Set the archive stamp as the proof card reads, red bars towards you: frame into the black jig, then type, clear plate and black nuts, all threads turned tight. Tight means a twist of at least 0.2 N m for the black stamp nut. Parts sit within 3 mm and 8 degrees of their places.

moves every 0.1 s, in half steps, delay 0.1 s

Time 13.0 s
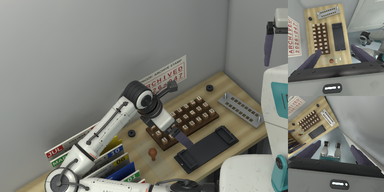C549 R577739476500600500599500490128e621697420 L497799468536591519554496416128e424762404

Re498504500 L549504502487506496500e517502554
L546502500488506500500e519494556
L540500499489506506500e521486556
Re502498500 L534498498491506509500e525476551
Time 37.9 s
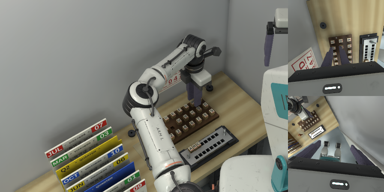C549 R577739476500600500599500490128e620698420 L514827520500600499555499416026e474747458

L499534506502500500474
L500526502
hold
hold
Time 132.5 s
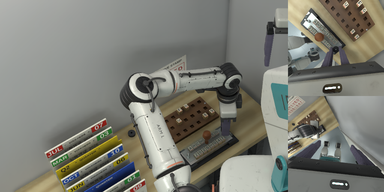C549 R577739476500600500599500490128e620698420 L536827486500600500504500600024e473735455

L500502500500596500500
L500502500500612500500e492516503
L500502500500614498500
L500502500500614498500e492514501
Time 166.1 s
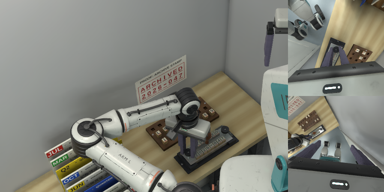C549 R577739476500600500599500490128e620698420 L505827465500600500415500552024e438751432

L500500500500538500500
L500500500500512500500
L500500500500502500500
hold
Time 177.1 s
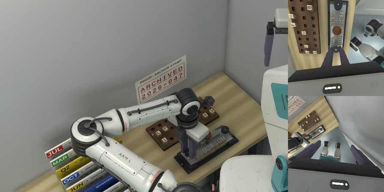C549 R577739476500600500599500490128e620697420 L505827465500600500570500428024e438750432

L500502500500608500500
L500502500500608500500e500500500
L500502500500608500500
L500502502500608500500
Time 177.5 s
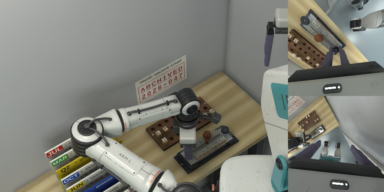C549 R577739476500600500599500490128e620697420 L505827465500600500484500401024e438750432

L500502502500606500500e500498500
L500502502500604500500
L500502502502596500500
L500502502502582500500
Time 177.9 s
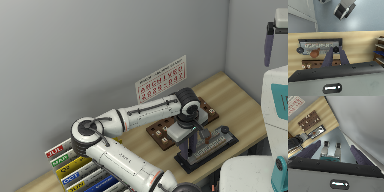C549 R577739476500600500599500490128e620698420 L505827465500600500418500443024e438750432

L500502502502564500500
L500502502500548500500
L500502502500534500500
L500502500502524500500
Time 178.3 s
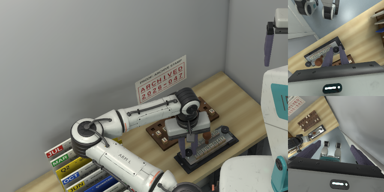C549 R577739476500600500599500490128e620698420 L505827465500600500402500480024e438751432

hold
hold
L502502500500510500500e502492502
L502502500500518500500
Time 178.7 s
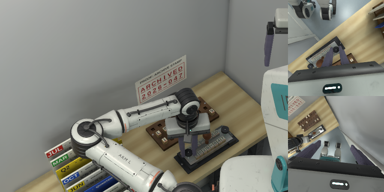C549 R577739476500600500599500490128e620698420 L505827465500600500401500490024e437751432

L502502500500520500500
L500502500500520500500
L500502500500514500500
hold
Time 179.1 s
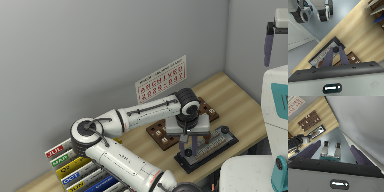C549 R577739476500600500599500490128e620698420 L505827465500600500400500503024e438751432

hold
L502502500500502500514
hold
hold
hold
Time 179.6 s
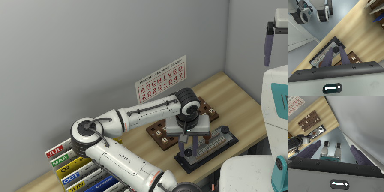C549 R577739476500600500599500490128e620698420 L505827465500600500400500504038e438751432

hold
hold
L500472500
L501442496500500500532
L507412479
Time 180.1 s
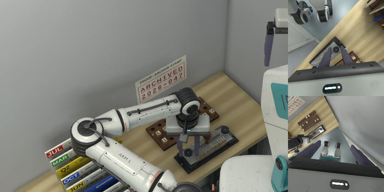C549 R577739476500600500599500490128e620698420 L505827465500600500400500504038e438750432

L511392462
L514386454e502452488
L516394452
L513426460
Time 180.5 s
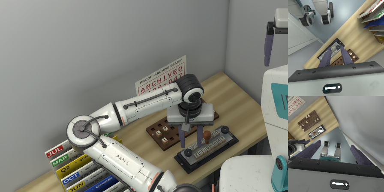C549 R577739476500600500599500490128e620698420 L507806459500600501400500505038e437742429

L509460473
L504484485
hold
hold
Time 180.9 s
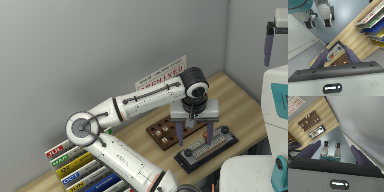C549 R577739476500600500599500490128e620698420 L509792452500600501400500505070e439738429

hold
hold
hold
hold
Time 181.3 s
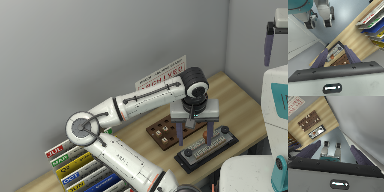C549 R577739476500600500599500490128e620698420 L509792452500600500400500504070e439738429

hold
hold
hold
hold
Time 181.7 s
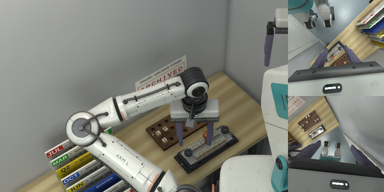C549 R577739476500600500599500490128e620698420 L509792452500600500400500504070e439738429

done
